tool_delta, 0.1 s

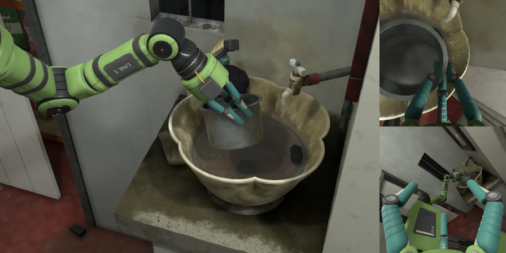R -165 295 218, 38 7 92, 87 32 -38, 102. L 81 663 775, 64 77 -9, 73 -64 -25, 15. Camera 912, -3 67 75, 100 4 0

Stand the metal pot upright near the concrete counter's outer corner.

R500499499500500500500 L513508493493491483485
